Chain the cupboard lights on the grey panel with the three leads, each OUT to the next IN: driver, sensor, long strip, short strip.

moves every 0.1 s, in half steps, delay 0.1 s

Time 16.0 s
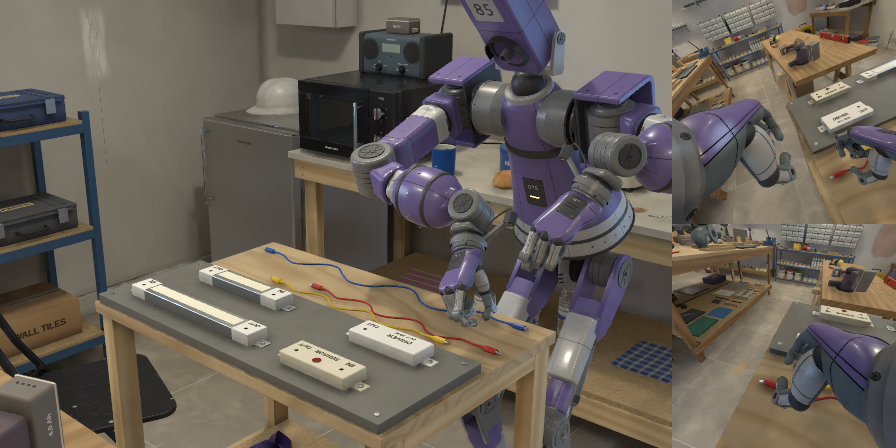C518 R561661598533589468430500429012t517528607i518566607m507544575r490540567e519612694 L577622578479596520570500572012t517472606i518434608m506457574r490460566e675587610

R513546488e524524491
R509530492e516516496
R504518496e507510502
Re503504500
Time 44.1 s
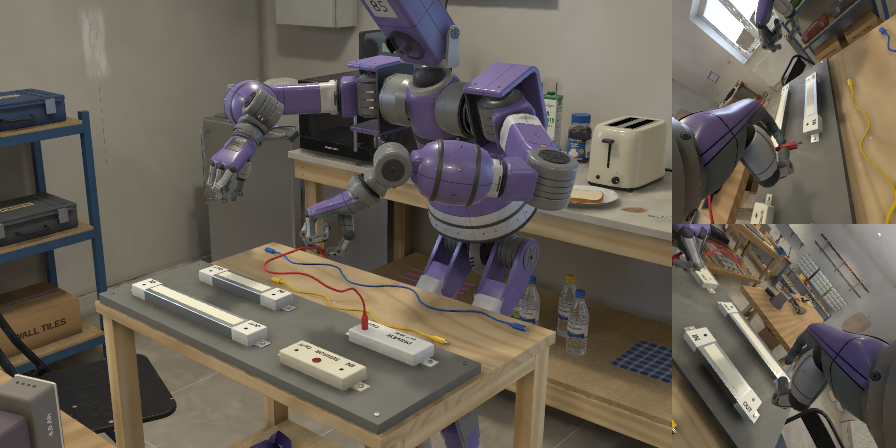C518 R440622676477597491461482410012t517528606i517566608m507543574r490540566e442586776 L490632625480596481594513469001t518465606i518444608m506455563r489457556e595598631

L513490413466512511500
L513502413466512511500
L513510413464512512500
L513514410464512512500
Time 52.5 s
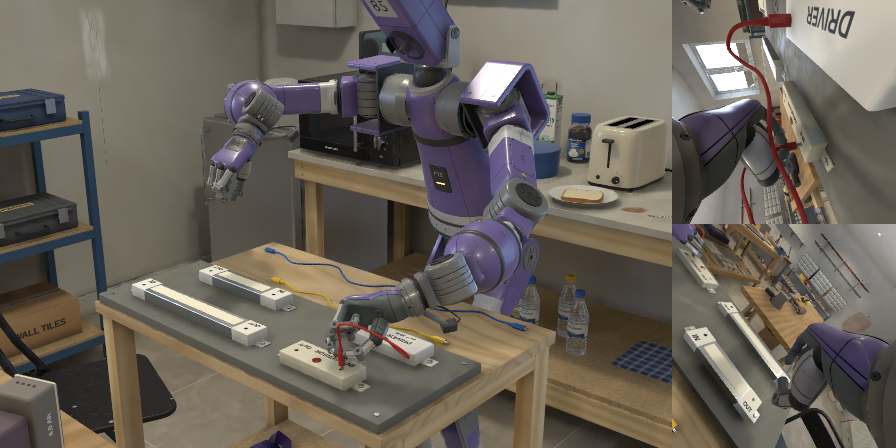C518 R440622676477597491461482410012t517528606i517566608m507543574r490540566e442586776 L496652562445551434578505438000t516465607i520444609m506455563r489457556e580616637

L506506500i505526478
L504506501
Lm500500499
Lt505473480
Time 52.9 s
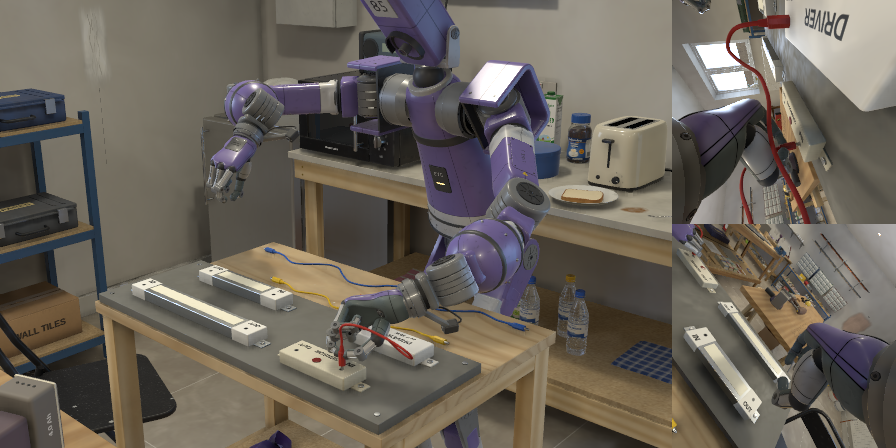C518 R440622676477597491461482410012t517528606i517566608m507543574r490540566e442586776 L497652561445551434578505438000t516464607i518444609m506455563r489457556e581615636

hold
hold
hold
hold
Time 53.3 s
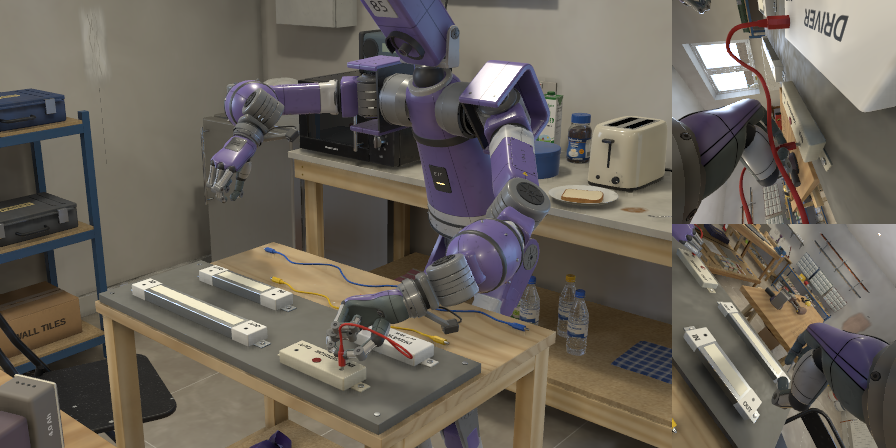C518 R440622676477597491461482410012t517528606i517566608m507543574r490540566e442586776 L497653561445551434578505438000t516464607i518444610m506455562r489457556e581615636

hold
L503508500
L504516499
L507524499
L510530499
L511528497
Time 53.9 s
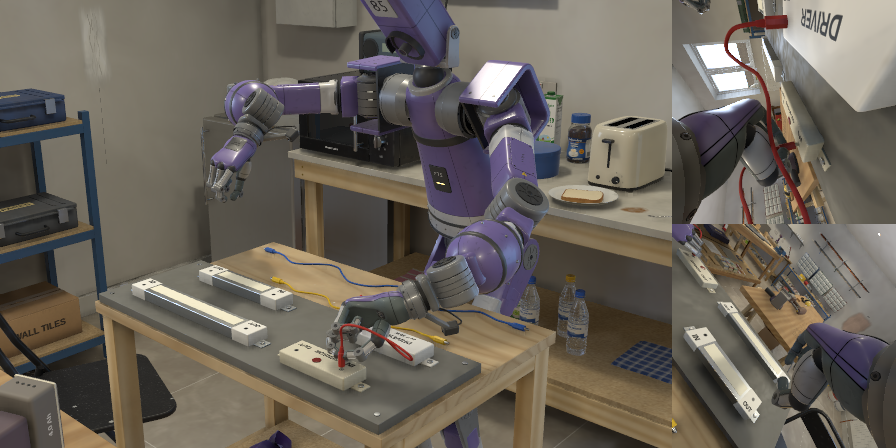C518 R440621677477597491461482410012t517528606i517566608m507543574r490540566e442586776 L497654561444550434578505438000t515463606i518443610m506455562r489457556e580616637

L511528497
L511524497
L511526497
L511528497i507529476
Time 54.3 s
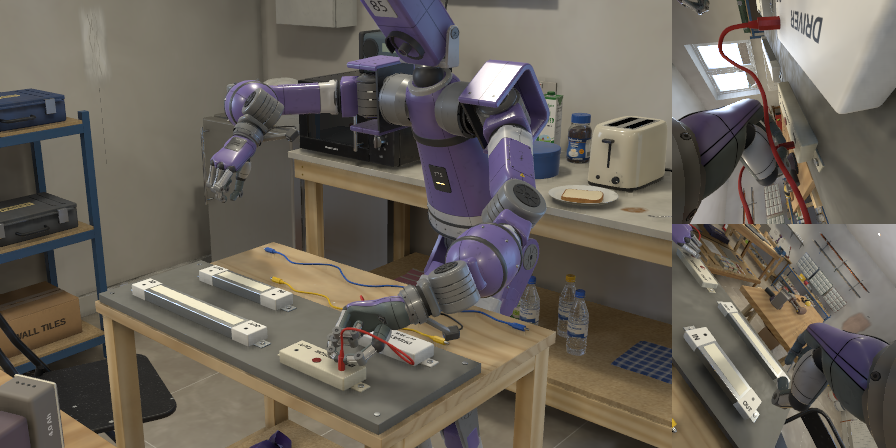C518 R440622677477597491461482410012t517528606i517566608m507543574r490540566e442586776 L497655561444550434578506438000t515462606i518442610m506455562r489457556e579616637

hold
hold
L508518500
L506510503
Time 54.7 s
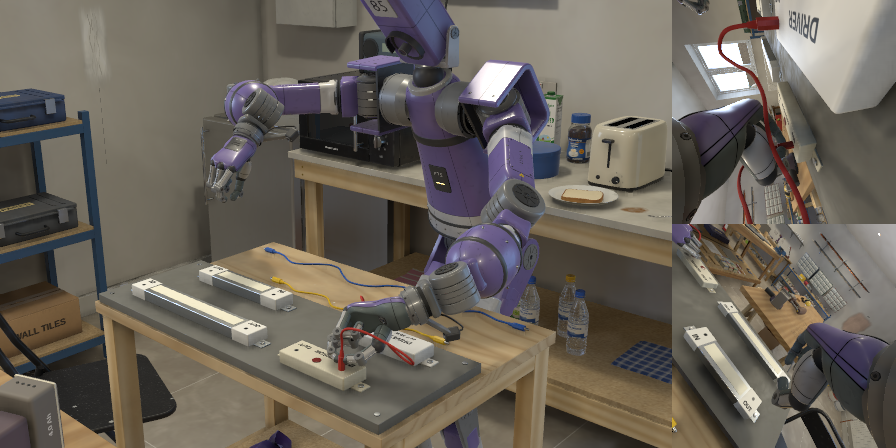C518 R440622677477597491461482410012t517528606i517566608m507543574r490540566e442586776 L497655561444550434578506438000t514461606i518441610m506455562r489457556e579616637

L504502501
L504496501
L504496501
hold
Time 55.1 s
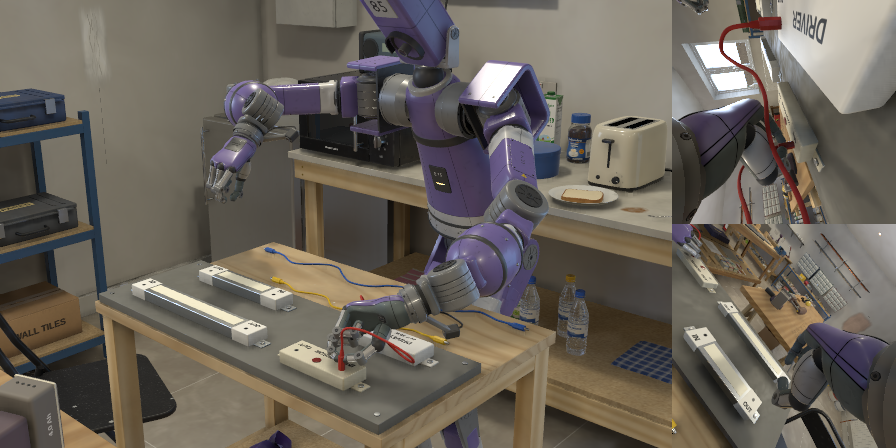C518 R440622676477597491461482410012t517528606i517566608m507543574r490540566e442586776 L497655561445551434578505438000t515461607i518442610m506455562r489457556e581616637

L504498501
hold
L501500501
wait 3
L500500500
hold
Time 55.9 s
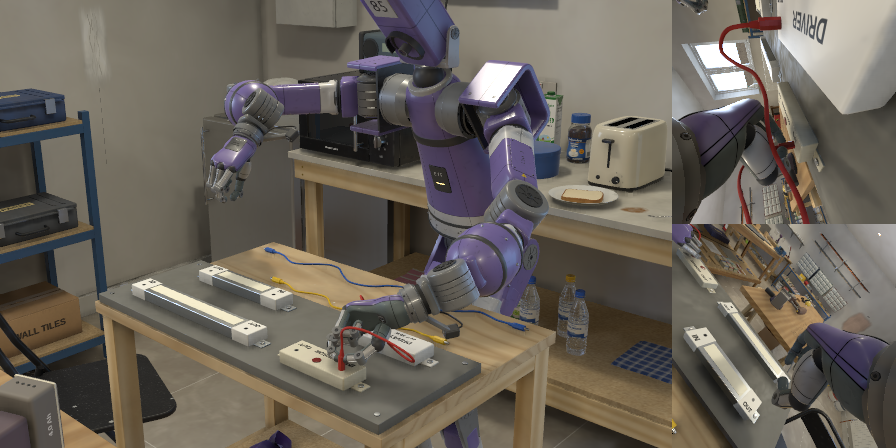C518 R440622676477597491461482410012t517528606i517566608m507543574r490540566e442586776 L497655561445551434578505438000t515461607i518442610m506455562r489457556e580616637

hold
hold
L501500501t506475480i506528478
R496500504499502496500 L503500503t506478484i506526480m500500501
R490500510496504490500 L506500503t504491493i503513490m500501505r501502504
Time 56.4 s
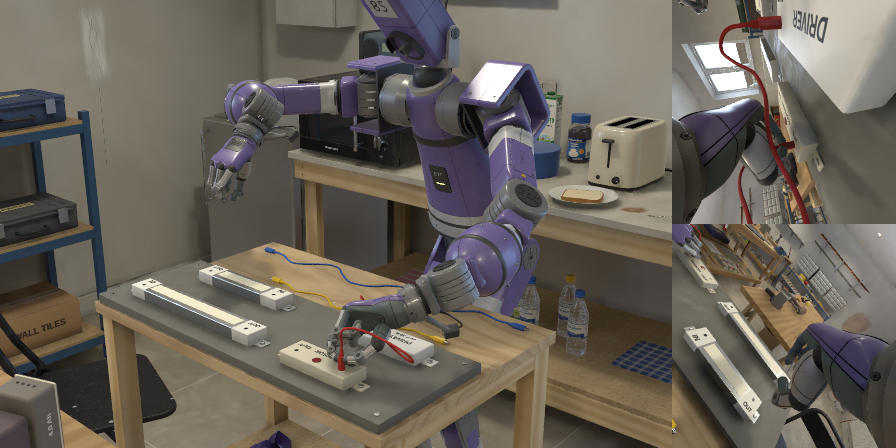C518 R440622676477597491461482410012t517528606i517566608m507543574r490540566e442586776 L497655561445551434578505438000t515461607i518442610m506455562r489457556e581616637

R481502518495506483500 L506500503t502505499i500497497m500501509r500500506
R477502522493508476500 L506500503t502511501i499492498m500500508r501502509
R471502525491512470500 L507502504t501512502i499491498m500502505
R470502526489512469500 L506498506t500509502i499493500m500501504
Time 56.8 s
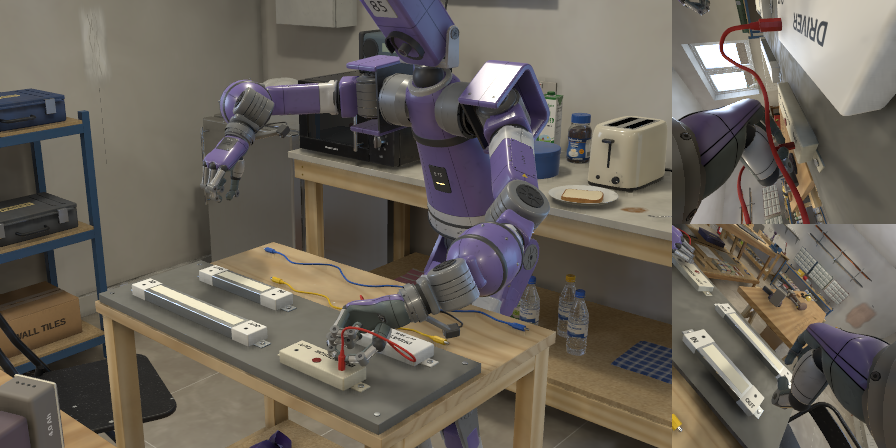C518 R436622680490599487454484412012t517528606i517566608m507543574r490540566e442588783 L498655562445551434578504438006t517468607i518438608m506456571r490459563e582617637

R468504528491512470500 L506494506t500502499i500498500m500500502
R471502525492510474500 L508486509m500499502
R480502519493508479500 L512470516
R487502512495506486500 L515454527503498500500
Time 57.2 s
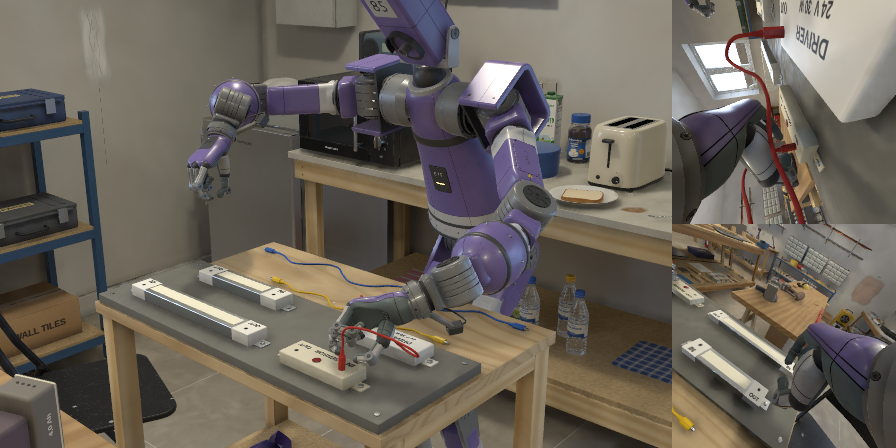C518 R431622685509598481445489417012t517528606i517566608m507543574r490540566e443589790 L499653564445551434578504438013t517473606i518433608m506456574r490459566e588616637

R494500506497502494500 L515438541511492500500
L510428554518488502500
L504424565524484502500
L497426575528482503500e561436494
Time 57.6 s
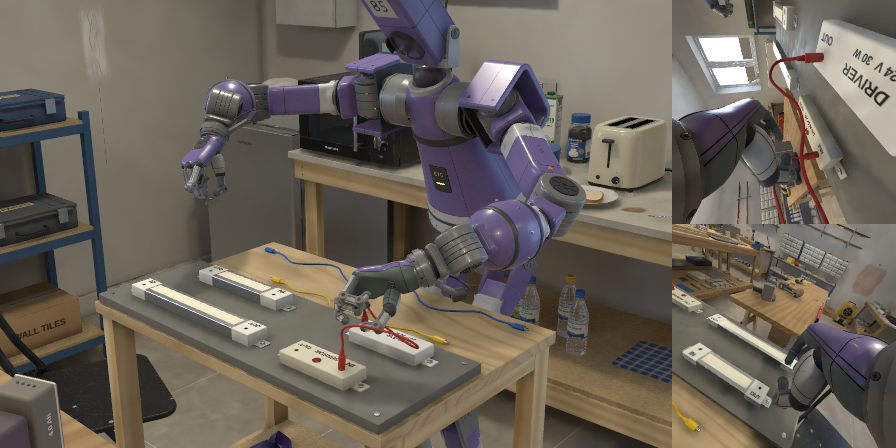C518 R430622686513597479443490418012t517528606i517566608m507543574r490540566e443589791 L502640573449557435582510444012t517473606i518434608m506456574r490459566e603609636

L489444589531480503500
L481468599534480503500
L474486606534480503500
L468494611532478502500
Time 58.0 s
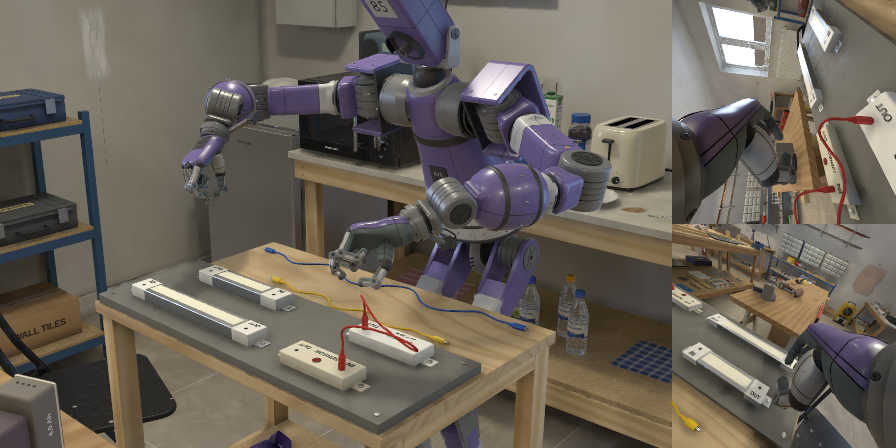C518 R430623686513597479443490418012t517528606i517566608m507543574r490540566e443589791 L500630591457569442589521460012t517473606i518434608m506456574r490459566e611599635

L470498610532478502500
L468498611531478503500
L470498607531478503500
L470496607531478503500
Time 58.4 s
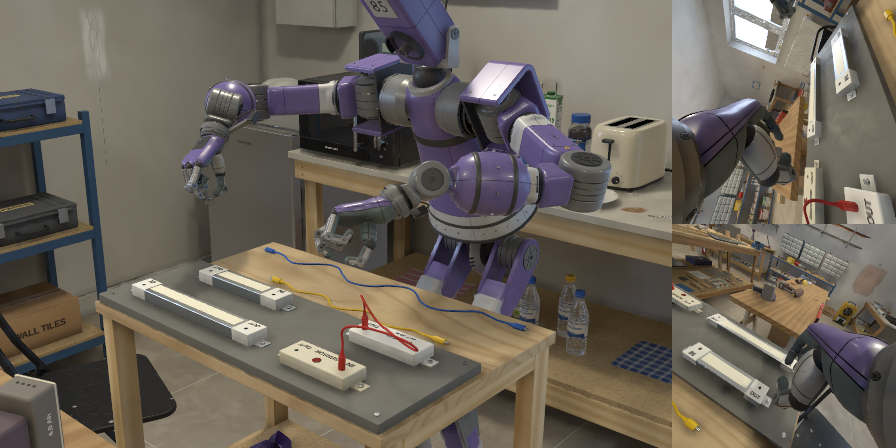C518 R430623686513597479443490418012t517528606i517566608m507543574r490540566e443589791 L494630618465582454594530482012t517473606i518434608m506456574r490459566e607604635

L471496606531478503500
L470498607530480502500
L470500610531480501500
L471500608531478501500e422538506
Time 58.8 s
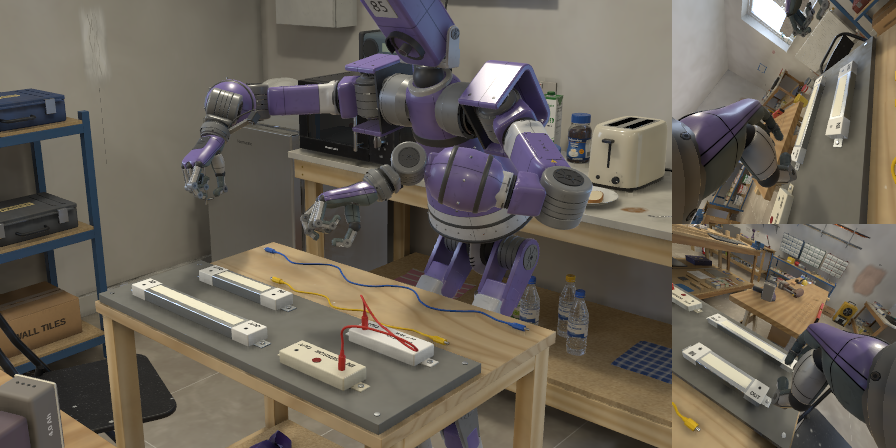C518 R430622686513597479443490418012t517528606i517566608m507543574r490540566e443589791 L489630638469589466594533500012t517473606i518434608m506456574r490459566e595613635

L473498607530478502500e418536510
L473498607530480502500
L471500608530480502500
L471500608531478501500
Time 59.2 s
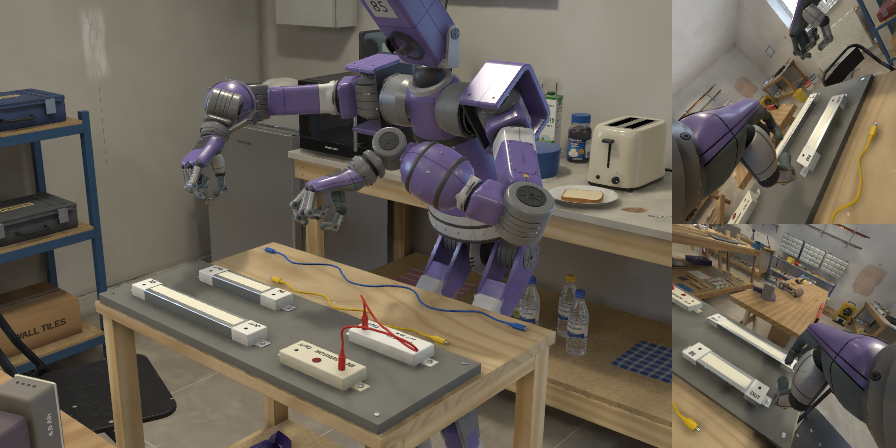C518 R430623686513597479443490418012t517528606i517566608m507543574r490540566e443589791 L483630661472594481592532522012t517473606i518434608m506456574r490459566e577621639

L470500610531478501500
L473500607530480502500
L473502610530480502500e406530561
L473502607530478502500e413520565
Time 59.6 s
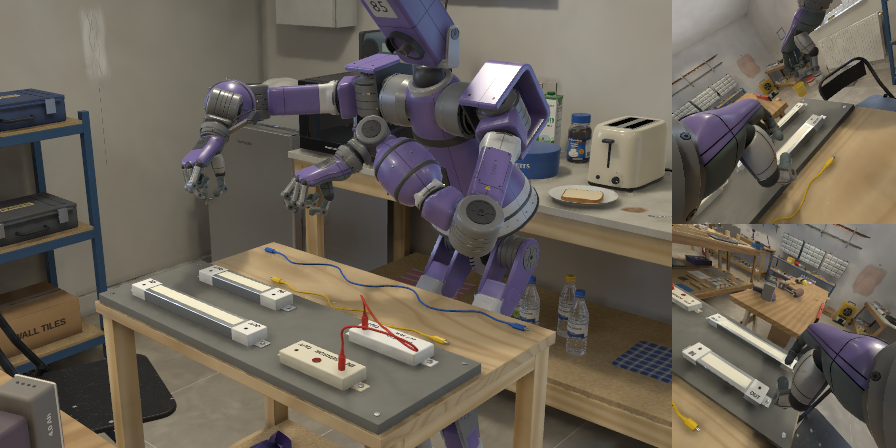C518 R430623686513597479443490418012t517528606i517566608m507543574r490540566e443589791 L478630684473596498587526542012t517473606i518434608m506456574r490459566e556628651

L473506604530478502500e421502554
L474516600530480502500e433488540
L479540587530480502500e454490527
L483562577531478503500e477518536
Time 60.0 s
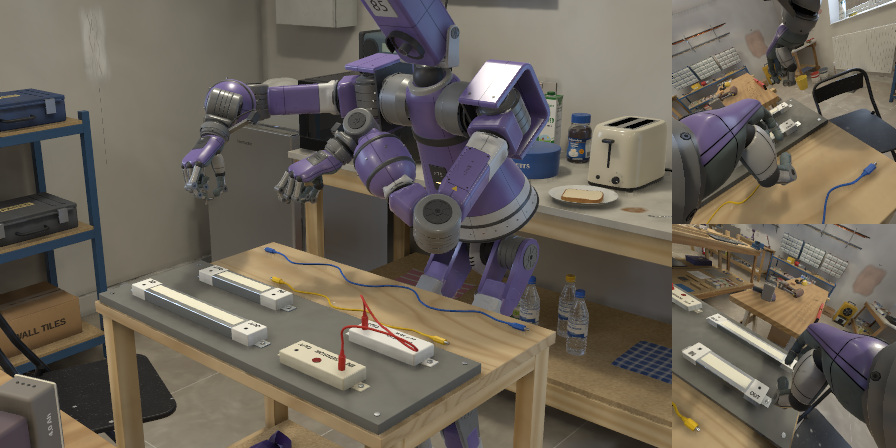C518 R430623686513597479443490418012t517528606i517566608m507543574r490540566e443589791 L472632706471595514579516559012t517473606i518434608m506456574r490459566e542628660

L486578566530480502500e501546547
L488580556527482502500e513556548
L492564541521486502500e516542537
L495542527514492500500
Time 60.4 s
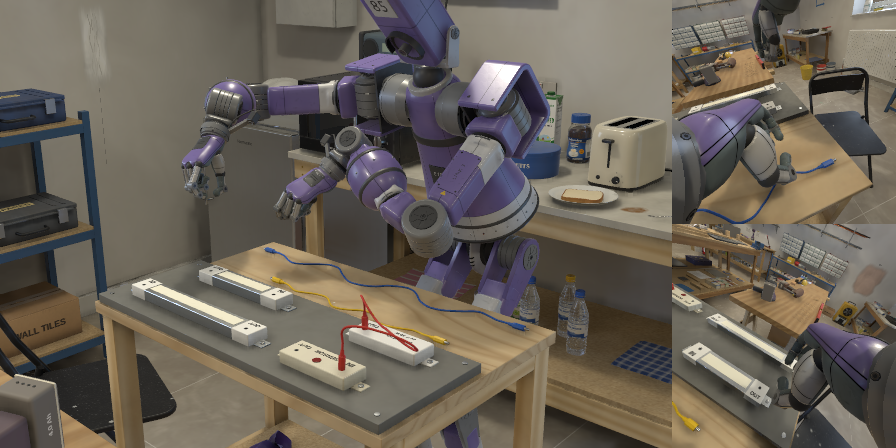C518 R430623686513597479443490418012t517528606i517566608m507543574r490540566e443589791 L469647720467590528569503572012t517473606i518434608m506456574r490459566e544637669

L497520514507496502500
L499508504
hold
hold
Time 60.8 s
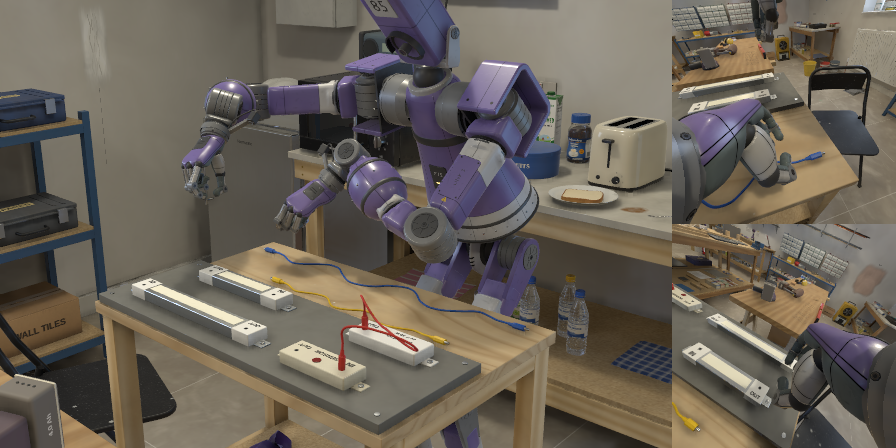C518 R430623686513597479443490418012t517528606i517566608m507543574r490540566e443589791 L469651723465588531567501574012t517473606i518434608m506456574r490459566e545639671

hold
L490510507
L480524514501500499500
L468540525
L460548530
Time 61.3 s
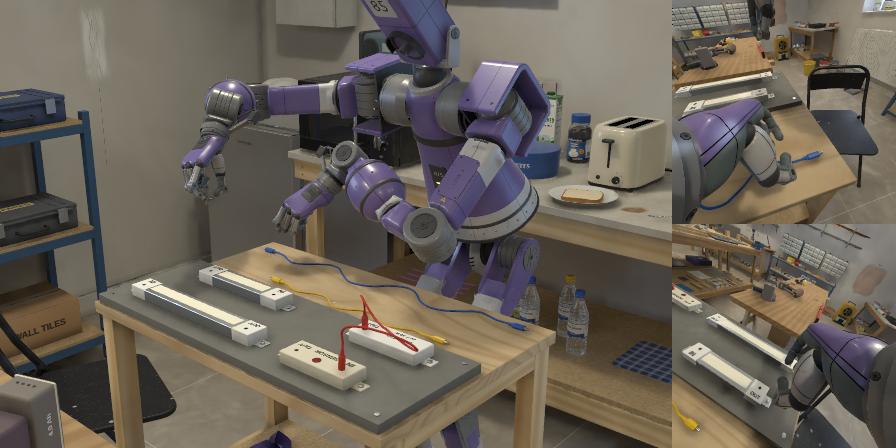C518 R430623686513597479443490418012t517528606i517566608m507543574r490540566e443589791 L466655725466588532567500574012t517473606i518434608m506456574r490459566e543640674

L461550532e484504529
L468546525e481494515
L479538515e483488503
L487532510e492494500
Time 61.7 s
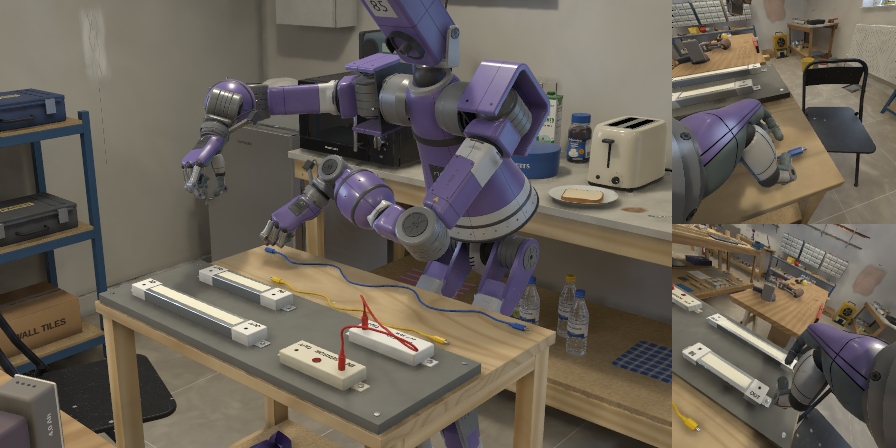C518 R430623686513597479443490418012t517528606i517566608m507543574r490540566e443589791 L459665730466589531567500574012t517473606i518434608m506456574r490459566e540639678

L494522506e499500501
L499512501e503502500
L500506500
hold
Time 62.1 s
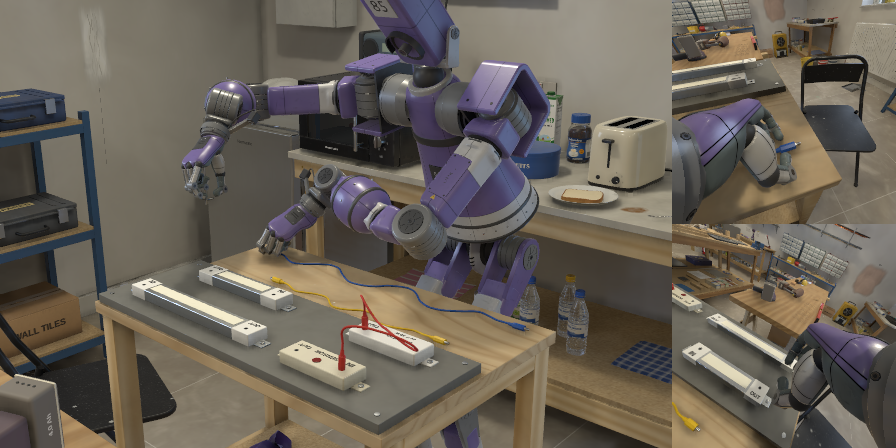C518 R430622686513597479443490418012t517528606i517566608m507543574r490540566e443589791 L458669731466588532567500574012t517473606i518434608m506456574r490459566e540639678

hold
hold
L501500499500498500500
L501502496
L500504497501498501500
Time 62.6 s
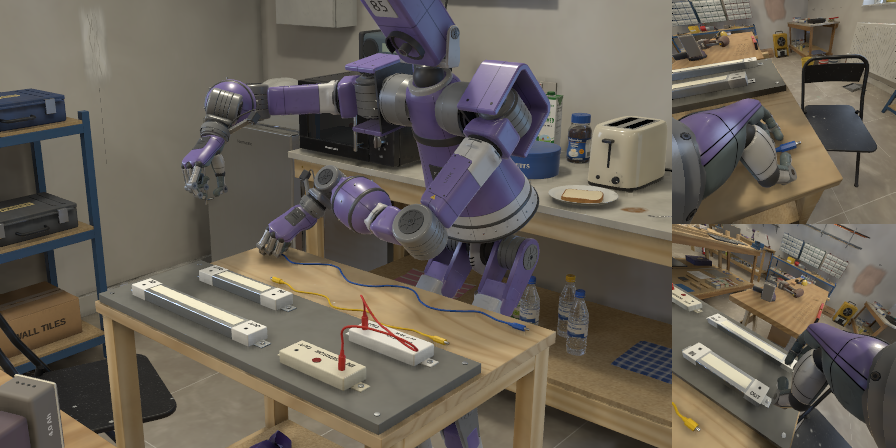C518 R430623686513597479443490418012t517528606i517566608m507543574r490540566e443589791 L458669731465588531567500575012t517473606i518434608m506456574r490459566e540639678

hold
L500502500t500495500i500505500
hold
Li500505500
